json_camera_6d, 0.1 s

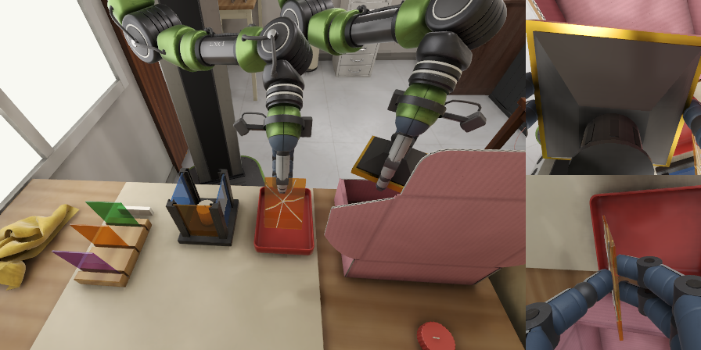R 37 18 488, 2 84 54, 8 -54 84, 0, tips 0 -7 144, 12 8 146, -12 8 146. L 244 -26 477, 4 67 74, -57 63 -53, 107, tips 0 62 146, 12 -63 147, -12 -63 147. Base. Camera 547, -4 -67 -74
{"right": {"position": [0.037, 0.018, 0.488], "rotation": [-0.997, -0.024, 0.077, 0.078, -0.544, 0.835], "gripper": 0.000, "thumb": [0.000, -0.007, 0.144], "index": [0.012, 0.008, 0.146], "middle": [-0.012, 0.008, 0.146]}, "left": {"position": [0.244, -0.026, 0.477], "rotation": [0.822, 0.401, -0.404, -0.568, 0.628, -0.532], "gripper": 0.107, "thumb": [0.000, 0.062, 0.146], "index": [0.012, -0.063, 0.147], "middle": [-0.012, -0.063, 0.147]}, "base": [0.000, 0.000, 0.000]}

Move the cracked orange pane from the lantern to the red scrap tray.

{"right": {"position": [0.036, 0.022, 0.492], "rotation": [-0.997, -0.025, 0.076, 0.077, -0.534, 0.842], "gripper": 0.000, "thumb": [0.000, 0.006, 0.138], "index": [0.012, -0.005, 0.140], "middle": [-0.012, -0.005, 0.140]}, "left": {"position": [0.244, -0.026, 0.476], "rotation": [0.822, 0.401, -0.404, -0.568, 0.627, -0.533], "gripper": 0.092, "thumb": [0.000, 0.043, 0.148], "index": [0.012, -0.046, 0.149], "middle": [-0.012, -0.046, 0.149]}, "base": [0.000, 0.000, 0.000]}
